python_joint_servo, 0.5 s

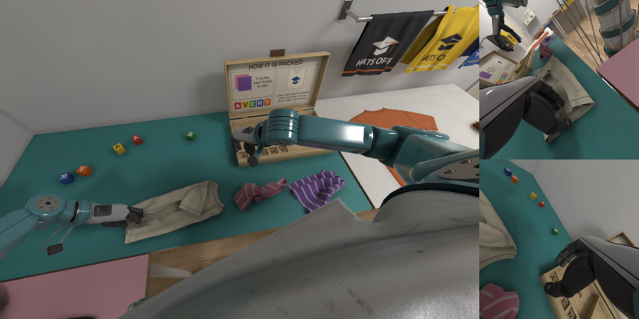R joints 33 53 -51 128 29 -72 49, 416 -198 943, 1 0 -100, 97 24 1, 47, tips 15 16 124, 21 78 125, 4 77 125. L joints 58 44 -90 69 122 -52 -96, 425 225 796, 0 -5 -100, 12 99 -5, 28, tips 16 -25 124, 21 -68 125, 4 -68 125. Torso joints 379. Base. Head -26 56. Camera 109 -32 1424, 51 -25 -83, -44 -90 0
right.servo_j([0.583, 0.929, -0.885, 2.241, 0.498, -1.261, 0.851])
right.gripper.move(0.047)
right.move_thumb(0.015, 0.016, 0.124)
right.move_index(0.021, 0.078, 0.125)
right.move_middle(0.004, 0.077, 0.125)
left.servo_j([1.019, 0.767, -1.567, 1.205, 2.125, -0.901, -1.680])
left.gripper.move(0.028)
left.move_thumb(0.016, -0.025, 0.124)
left.move_index(0.021, -0.068, 0.125)
left.move_middle(0.004, -0.068, 0.125)
torso.move(0.379)
base.move(0.000, 0.000, 0.000)
head.move(-0.460, 0.972)

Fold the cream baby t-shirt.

right.servo_j([0.583, 0.928, -0.885, 2.240, 0.499, -1.262, 0.851])
right.move_index(0.021, 0.077, 0.125)
right.move_middle(0.004, 0.078, 0.125)
left.servo_j([0.998, 0.756, -1.550, 1.190, 2.144, -0.902, -1.705])
left.gripper.move(0.000)
left.move_thumb(0.017, -0.044, 0.119)
left.move_index(0.021, -0.056, 0.122)
left.move_middle(0.004, -0.061, 0.123)
head.move(-0.458, 0.973)
